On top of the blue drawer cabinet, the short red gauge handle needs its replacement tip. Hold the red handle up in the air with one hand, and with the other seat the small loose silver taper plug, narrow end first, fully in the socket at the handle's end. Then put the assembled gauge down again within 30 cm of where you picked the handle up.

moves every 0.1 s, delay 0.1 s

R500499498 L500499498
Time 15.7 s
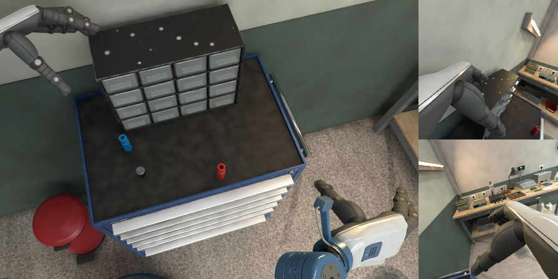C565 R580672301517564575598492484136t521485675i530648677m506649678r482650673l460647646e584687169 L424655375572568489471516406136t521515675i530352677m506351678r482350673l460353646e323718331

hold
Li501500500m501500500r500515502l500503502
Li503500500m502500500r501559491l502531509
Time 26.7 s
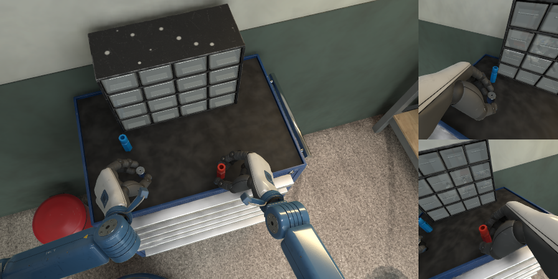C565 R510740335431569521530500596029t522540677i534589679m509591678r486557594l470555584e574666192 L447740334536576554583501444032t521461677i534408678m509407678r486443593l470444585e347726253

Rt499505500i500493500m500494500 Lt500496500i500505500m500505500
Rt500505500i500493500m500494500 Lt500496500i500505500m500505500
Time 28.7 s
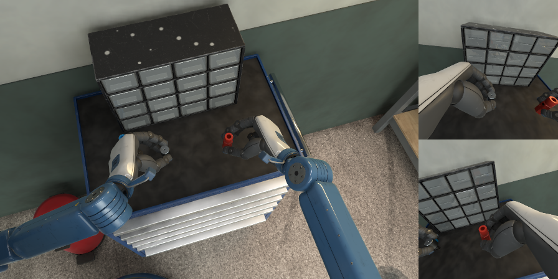C565 R515720352429570511516501599017t521545676i535581678m509584678r486560580l469560572e573660206 L469716342556576534550502413017t521454676i535415678m509416678r486440580l469440572e353727272

L531477512500513499500e524499535
L532476512500513499500e525497535
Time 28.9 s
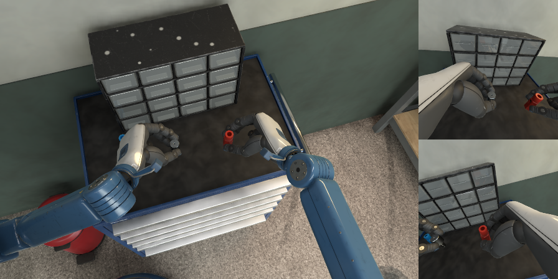C565 R515719352429569511516500599017t521545676i535581678m509584678r486560580l469560572e573660207 L476712345559576528541501409017t521454676i535415678m509416678r486440580l469440572e358727279

L531476513500513499500e525495535
L531476513500513499500e525493536
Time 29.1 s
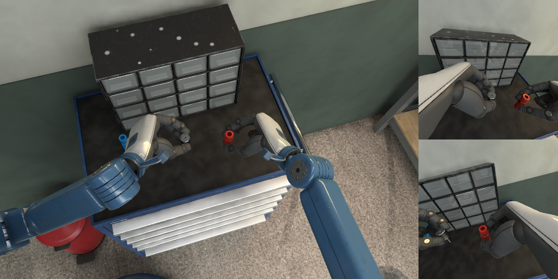C565 R515719352429569511516500599017t521545676i535581678m509584678r486560580l469560572e573660207 L484707348561576522532501405017t521454676i535415678m509416678r486440580l469440572e363726287

L530476513500513499500e524492535
R499498499 L527476512500512499500e522491532
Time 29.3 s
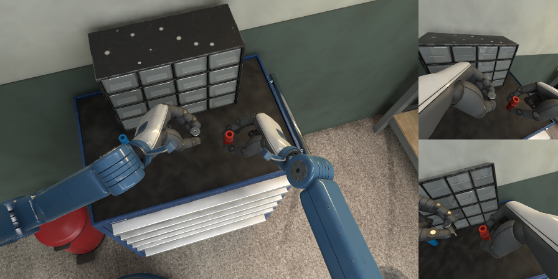C565 R515719352429569511516500599017t521545676i535581678m509584678r486560580l469560572e573660207 L491702350563576515523501403017t521454676i535415678m509416678r486440580l469440572e368725294

L524478510500512499500e518490529
L518482507500509499500e513492523
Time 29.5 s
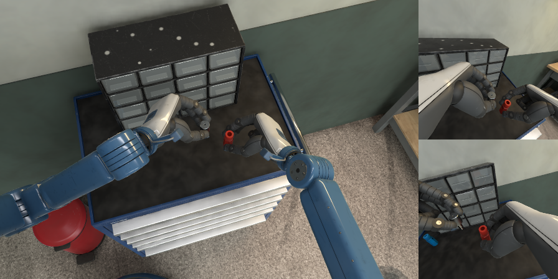C565 R515719352429569511516500599017t521545676i535581678m509584678r486560580l469560572e573660207 L497698353564576509514500401017t521454676i535415678m509416678r486440580l469440572e373723301

Rt506539484i494479491r500501499 L511487504500506499500
L504493501500503499500
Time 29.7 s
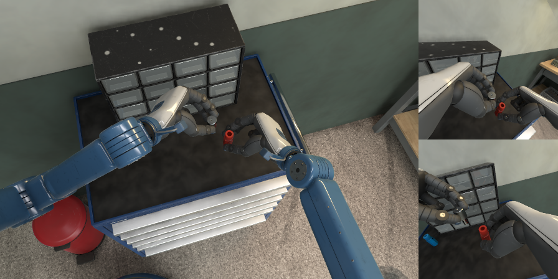C565 R515719352429569511516500599017t521545676i535581678m509584678r486560580l469560572e573660207 L501694354565576505507500400017t521454676i535415678m509416678r486440580l469440572e376721307

R499498498500499500500
hold
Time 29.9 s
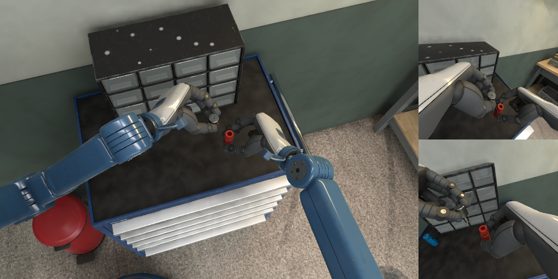C565 R515719352429569511516500599017t521545676i533582678m509584678r486561579l469560572e573660207 L501693355565576504506500400017t521454676i535415678m509416678r486440580l469440572e377720309

hold
Lt506462485i495521492
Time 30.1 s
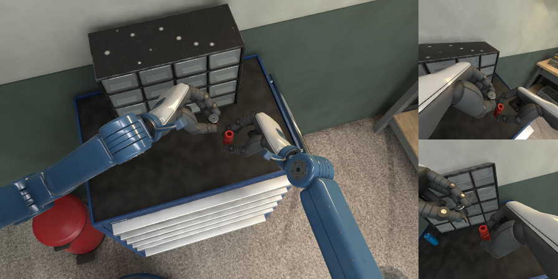C565 R515719352429570511515500599017t522545676i533582678m509584678r486561579l469560572e572660207 L501693355565576504506500400017t521454676i535415678m509416678r486440580l469440572e377720308

hold
hold
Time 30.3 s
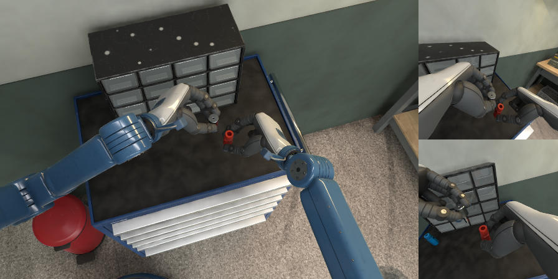C565 R515719352429569511515500599017t522545676i533582678m509584678r486561579l469560572e572660207 L501694355565576504506500400017t521454676i534415678m508416678r486440580l469440572e377720308

hold
L500498498
hold
L500498498
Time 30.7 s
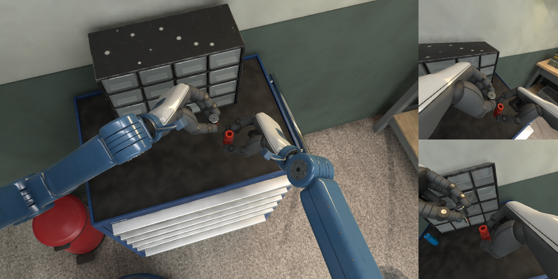C565 R515719352429569511515500599017t522545676i533582678m509584678r486561579l469560572e572660207 L501694354565576504506500400017t521454676i534415678m508416678r486440580l469440572e377721308

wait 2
L507498497
L514498496500500501500
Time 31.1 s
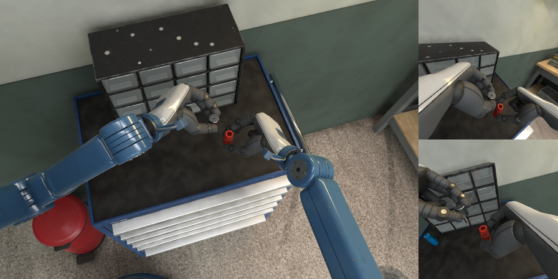C565 R515719352429569511515500599017t522545676i533582678m509584678r486561579l469560572e572660207 L501693354565576504506500400017t521454676i534415678m508416678r486440580l469440572e377721308

L519499495500500503500
L520501496500500503500
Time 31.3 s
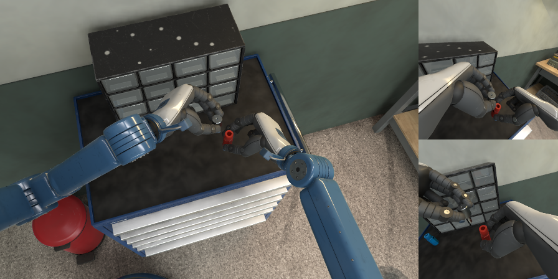C565 R515719352429570511515500599017t522545676i533582678m509584678r486561579l469560572e572660207 L504693354565576503505500400017t521454676i534415678m508416678r486440580l469440572e381721308

L517503496499500503500
L512504496
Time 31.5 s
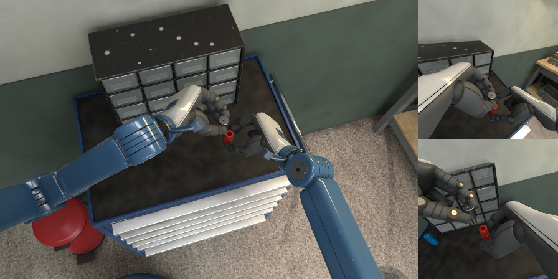C565 R515719352429569511515500599017t522545676i533582678m509584678r486561579l469560572e572660207 L509694353563578503506500400017t521454676i534415678m508416678r486440580l469440572e386720309

L507505497500500501500
L503506498
